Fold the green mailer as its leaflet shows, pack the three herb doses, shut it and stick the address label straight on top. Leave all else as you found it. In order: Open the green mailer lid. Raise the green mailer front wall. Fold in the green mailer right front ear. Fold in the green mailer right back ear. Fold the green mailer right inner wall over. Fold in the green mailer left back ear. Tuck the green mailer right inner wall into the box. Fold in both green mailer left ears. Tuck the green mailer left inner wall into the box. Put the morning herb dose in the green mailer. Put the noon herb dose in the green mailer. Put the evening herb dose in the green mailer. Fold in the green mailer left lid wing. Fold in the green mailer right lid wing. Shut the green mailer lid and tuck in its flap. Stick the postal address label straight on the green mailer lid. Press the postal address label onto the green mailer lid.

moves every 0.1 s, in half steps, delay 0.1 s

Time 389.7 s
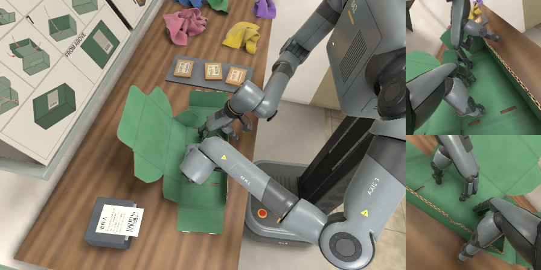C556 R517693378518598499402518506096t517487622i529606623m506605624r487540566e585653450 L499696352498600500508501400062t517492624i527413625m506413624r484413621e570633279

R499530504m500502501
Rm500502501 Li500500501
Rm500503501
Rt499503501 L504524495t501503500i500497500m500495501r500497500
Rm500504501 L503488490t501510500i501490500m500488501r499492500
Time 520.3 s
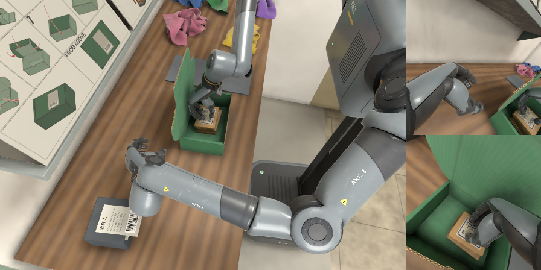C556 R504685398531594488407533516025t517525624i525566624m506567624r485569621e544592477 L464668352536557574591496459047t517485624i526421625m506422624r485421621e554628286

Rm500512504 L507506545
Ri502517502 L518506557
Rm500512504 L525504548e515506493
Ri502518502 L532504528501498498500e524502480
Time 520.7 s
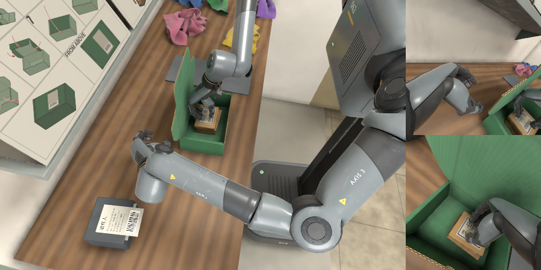C556 R505684398531594488407533516026t517525624i525566624m506568624r485569621e544592477 L467669361536557574591496459047t517485624i526421625m506422624r485421621e554629287

L539500508503496500500e536500471
Rm500512504 L542498506500496500500
R504526505i502517502m500512504 L543496516500496500500t500502500
L538496530501496498500
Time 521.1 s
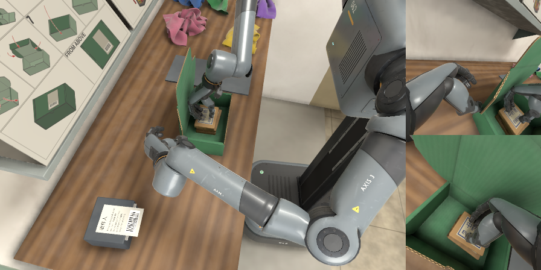C556 R505684398531594488407532516027t517525624i525568624m506568624r485569621e544592477 L477668365533558575592497462044t515482623i526421625m506422624r485421621e563629280

Ri502518502 L531496540501496498500t502504500
Rm500513504 L521496540501496498500t502496500i500505500m500505500r500505500
L515498533501496498500
L511498525i500505500m500505500r500505500
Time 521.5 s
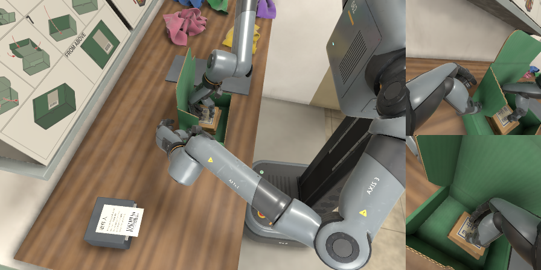C556 R505684398531594488407532516027t517525624i525568625m506568625r485569621e544592477 L483667372531557576594496465039t515481623i526425625m506425624r485425621e566630279

L506498519500498500500t502497500i500505500m500505500r500505500
L501500518t502497501i500505500m500505500r500505500
L497500518501498498500i500505500m500505500r500505500
L494500518501496498500t502501500i500502500m500501500r500505500
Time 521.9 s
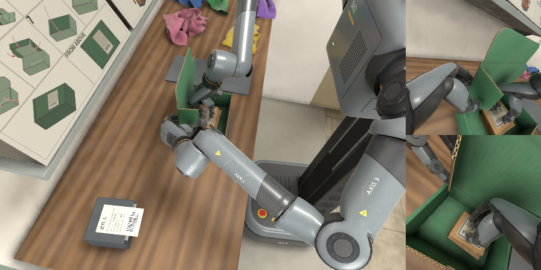C556 R505684398531594488407532516028t517525624i526569625m506569625r485569621e544592477 L485666375530557576594497466031t515478623i526430625m506431624r485430621e566630279

L493502517t502496499i500502499r500504500
L493502517t502495499
Ri501515501 L491500516500498500500t502493499i500503499m500502499r500503500
Rm500512503 L489500515i500502500
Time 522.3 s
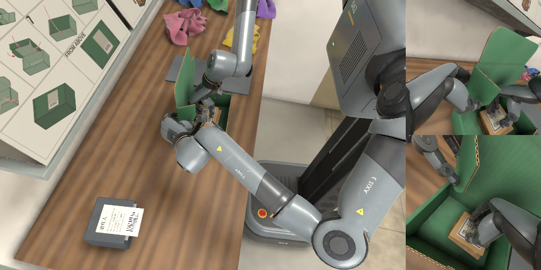C556 R504684398531594488407532516028t517525624i526569625m506569625r485569621e544592477 L485665378529557577594496467027t516476623i525433624m506431624r486435621e566631280

Rm500511503 L488502513m500502500
L489502512498498499500t501496500i500502500r500501500
L490502510t501495499i500503500m500502500r500501500
L490502507500498500500t501493499i500504500m500503500r500502500
